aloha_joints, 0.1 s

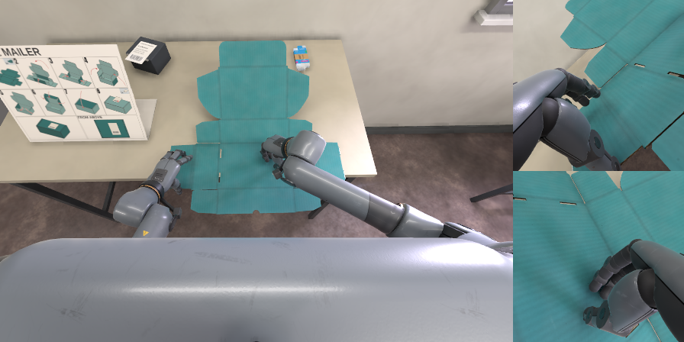R joints 11 36 -54 110 15 -54 27, 450 -54 820, -4 -3 -100, 80 60 -5, 20, tips 17 28 124, 25 65 124, 6 65 124, -14 65 121. L joints -35 22 -18 117 0 -20 11, 404 241 819, 34 -6 -94, -92 19 -34, 96, tips 17 13 121, 29 -106 123, 6 -107 124, -18 -107 121. Torso joints 752. Base. Head 0 65. Camera 110 -1 1484, 42 0 -91, 0 -100 0
[-0.619, 0.386, -0.312, 2.036, 0.007, -0.345, 0.197, 1.00, 0.017, 0.013, 0.121, 0.029, -0.106, 0.123, 0.006, -0.107, 0.124, -0.018, -0.107, 0.121, 0.184, 0.632, -0.945, 1.923, 0.255, -0.950, 0.464, 0.21, 0.017, 0.028, 0.124, 0.025, 0.065, 0.124, 0.006, 0.065, 0.124, -0.014, 0.065, 0.121, 0.752, 0.000, 0.000, 0.000, -0.001, 1.141]

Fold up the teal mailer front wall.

[-0.632, 0.387, -0.313, 2.053, 0.000, -0.350, 0.199, 1.00, 0.017, 0.009, 0.122, 0.028, -0.104, 0.124, 0.006, -0.104, 0.124, -0.018, -0.104, 0.121, 0.184, 0.632, -0.945, 1.923, 0.255, -0.950, 0.464, 0.21, 0.017, 0.028, 0.123, 0.025, 0.065, 0.125, 0.006, 0.066, 0.125, -0.014, 0.065, 0.121, 0.752, 0.000, 0.000, 0.000, -0.001, 1.141]
